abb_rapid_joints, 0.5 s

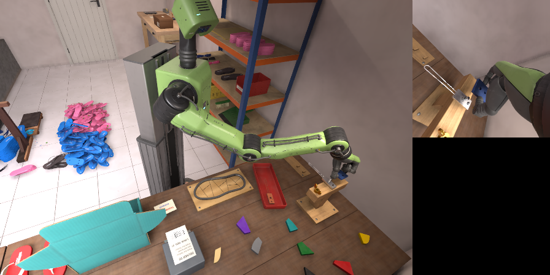R joints 55 -16 63 -80 -46, 717 10 214, 24 -24 -94, 66 75 -2, 21, tips 17 22 106, 17 71 108, 7 45 63, -10 42 56. Torso joints 693. Base. Camera 397 -666 831, -27 70 -66, 92 39 4
MoveAbsJ [55.0,-16.2,63.3,-80.3,-45.7], vmax, fine, tool0;
g_MoveTo 20.5;
Set_thumb [17.2,22.2,106.4];
Set_index [16.8,70.7,107.6];
Set_middle [6.5,44.8,62.8];
Set_ring [-9.9,42.5,55.8];
Set_torso [693.2];
Set_base [0.0,0.0,0.0];

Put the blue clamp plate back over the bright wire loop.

MoveAbsJ [50.5,-15.2,70.1,-82.8,-46.2], vmax, fine, tool0;
g_MoveTo 5.5;
Set_thumb [17.4,29.3,104.1];
Set_index [18.0,62.5,104.8];
Set_middle [6.5,44.4,63.0];
Set_ring [-9.9,42.5,55.7];
